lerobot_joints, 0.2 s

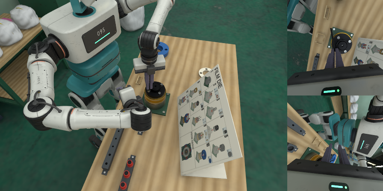R joints 93 38 -94 74 -30 111 -14, 369 -150 232, -75 43 -50, -44 25 87, 26. L joints 118 10 -110 94 -62 76 32, 414 -5 169, -1 0 -100, 69 72 0, 5. Torso joints 387. Base. Camera 734 -472 824, -37 49 -79, 82 58 -3
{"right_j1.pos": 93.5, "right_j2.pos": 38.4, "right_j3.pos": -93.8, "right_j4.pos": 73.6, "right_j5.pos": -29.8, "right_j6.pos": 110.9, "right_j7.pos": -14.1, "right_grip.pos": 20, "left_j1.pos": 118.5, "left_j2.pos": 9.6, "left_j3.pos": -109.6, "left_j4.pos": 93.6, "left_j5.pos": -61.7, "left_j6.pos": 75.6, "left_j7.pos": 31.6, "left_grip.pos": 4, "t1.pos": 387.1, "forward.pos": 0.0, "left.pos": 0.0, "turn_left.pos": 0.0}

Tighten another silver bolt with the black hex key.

{"right_j1.pos": 93.4, "right_j2.pos": 38.4, "right_j3.pos": -93.8, "right_j4.pos": 73.6, "right_j5.pos": -29.8, "right_j6.pos": 110.9, "right_j7.pos": -14.1, "right_grip.pos": 20, "left_j1.pos": 122.3, "left_j2.pos": 8.4, "left_j3.pos": -114.1, "left_j4.pos": 93.7, "left_j5.pos": -57.4, "left_j6.pos": 72.0, "left_j7.pos": 58.4, "left_grip.pos": 0, "t1.pos": 387.3, "forward.pos": 0.0, "left.pos": 0.1, "turn_left.pos": 0.0}
